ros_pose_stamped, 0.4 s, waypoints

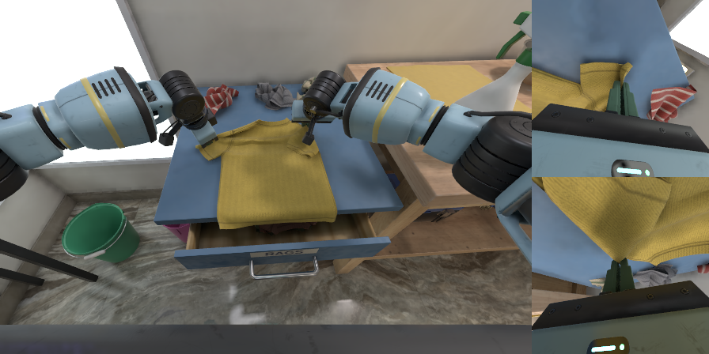R 748 -128 158, 59 -1 -81, 2 100 1, 3. L 675 175 151, 40 3 -92, 75 56 34, 3. Base. Head 0 52. Camera 208 0 568, 62 0 -79, 0 -100 0
right_pose: {position: {x: 0.7478, y: -0.1280, z: 0.1576}, orientation: {x: 0.009, y: 0.951, z: 0.000, w: 0.309}}
right_gripper: {position: 0.0034}
left_pose: {position: {x: 0.6754, y: 0.1745, z: 0.1509}, orientation: {x: 0.457, y: 0.866, z: 0.107, w: 0.174}}
left_gripper: {position: 0.0030}
base: {forward: 0.0000, left: 0.0000, turn_left: 0.000}
head: {pan: 0.000, tilt: 0.906}

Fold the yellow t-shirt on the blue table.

right_pose: {position: {x: 0.7532, y: -0.1189, z: 0.1540}, orientation: {x: 0.009, y: 0.951, z: -0.001, w: 0.309}}
right_gripper: {position: 0.0052}
left_pose: {position: {x: 0.6802, y: 0.1814, z: 0.1499}, orientation: {x: 0.457, y: 0.866, z: 0.108, w: 0.174}}
left_gripper: {position: 0.0000}
base: {forward: 0.0004, left: 0.0000, turn_left: 0.000}
head: {pan: 0.000, tilt: 0.898}
